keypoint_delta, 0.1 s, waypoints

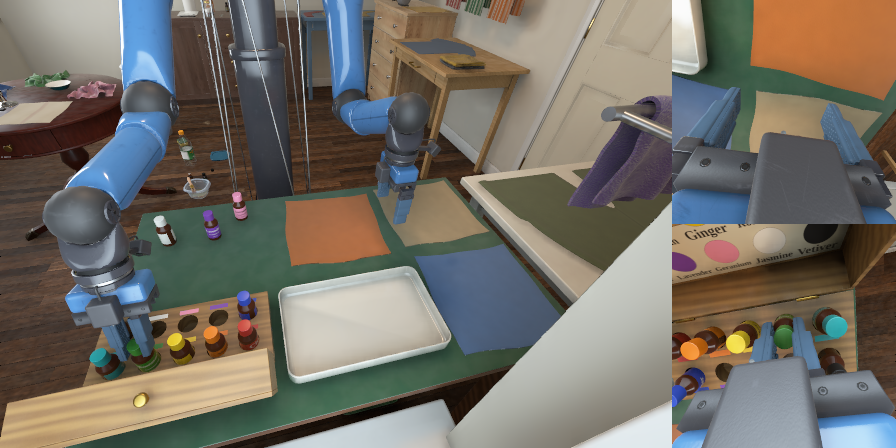R -301 478 231, 8 94 -33, -97 0 -24, 21. L 146 457 580, 0 100 0, -25 0 97, 94. Base. Camera 569, 2 67 74, 100 -3 0

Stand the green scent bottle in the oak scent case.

R500502500479499495521499505 L500499500499501500500501501 B500500500
